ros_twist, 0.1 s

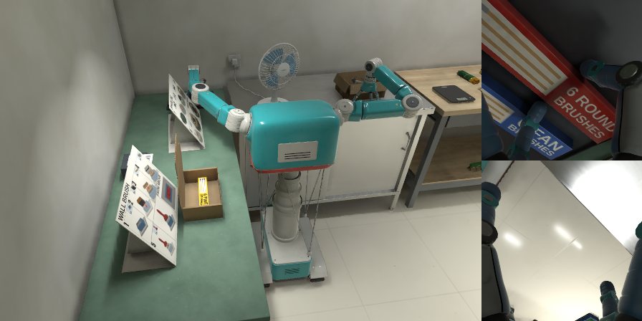R 232 -468 136, 2 0 -100, 0 -100 0, 126, tips 0 -73 123, 94 0 110, 0 72 123, -94 0 110. L 633 493 17, 11 5 -99, -4 -100 -5, 49, tips 0 31 122, 96 0 109, 0 -31 123, -97 0 108. Base. Camera -1412 393 1045, 79 -7 -60, -11 -99 -2

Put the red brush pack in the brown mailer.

right_twist: {linear: {x: 0.000, y: 0.000, z: 0.000}, angular: {x: 0.00, y: 0.00, z: 0.00}}
right_gripper: {position: 0.126}
right_thumb: {thumb_x: 0.000, thumb_y: 0.000, thumb_z: 0.000}
right_index: {index_x: 0.000, index_y: 0.000, index_z: 0.000}
right_middle: {middle_x: 0.000, middle_y: 0.000, middle_z: 0.000}
right_ring: {ring_x: 0.000, ring_y: 0.000, ring_z: 0.000}
left_twist: {linear: {x: 0.000, y: 0.000, z: 0.000}, angular: {x: 0.00, y: 0.00, z: 0.00}}
left_gripper: {position: 0.046}
left_thumb: {thumb_x: 0.000, thumb_y: -0.039, thumb_z: 0.000}
left_index: {index_x: 0.000, index_y: 0.000, index_z: 0.000}
left_middle: {middle_x: 0.000, middle_y: 0.033, middle_z: 0.000}
left_ring: {ring_x: 0.000, ring_y: 0.000, ring_z: 0.000}
cmd_vel: {linear: {x: 0.000, y: 0.000}, angular: {z: 0.00}}
